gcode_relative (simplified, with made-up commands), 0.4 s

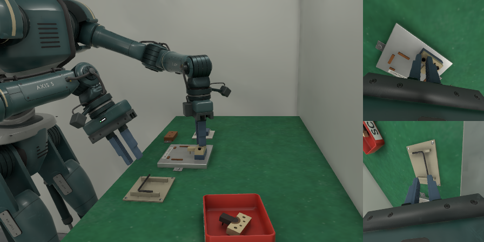R 392 -210 77, 50 0 -86, -86 0 -50, 18. L 522 3 53, 2 1 -100, 38 -92 0, 12. Base. Camera 654 -930 336, -19 95 -23, 98 19 -4

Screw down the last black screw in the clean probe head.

T2 G91 G1 X0.3 Y0.6 Z-0.2 A-0.8 B-0.4 C47.2 S11.6
